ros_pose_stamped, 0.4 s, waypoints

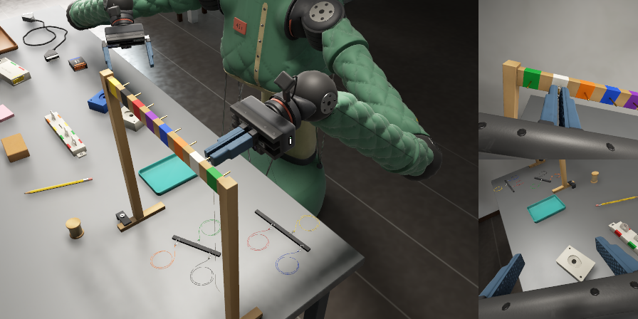R 586 -102 956, 45 68 -58, 85 -53 4, 110. L 912 543 1181, 97 -21 -11, -21 -98 0, 5. Camera 1305 927 1658, -57 -48 -66, -64 77 -1
right_pose: {position: {x: 0.5862, y: -0.1016, z: 0.9559}, orientation: {x: -0.773, y: -0.436, z: -0.411, w: 0.207}}
right_gripper: {position: 0.1100}
left_pose: {position: {x: 0.9121, y: 0.5431, z: 1.1812}, orientation: {x: 0.741, y: -0.076, z: 0.664, w: 0.071}}
left_gripper: {position: 0.0050}

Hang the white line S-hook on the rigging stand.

right_pose: {position: {x: 0.5862, y: -0.1017, z: 0.9559}, orientation: {x: -0.773, y: -0.436, z: -0.412, w: 0.208}}
left_pose: {position: {x: 0.9116, y: 0.5430, z: 1.1810}, orientation: {x: 0.742, y: -0.078, z: 0.662, w: 0.069}}
left_gripper: {position: 0.0180}
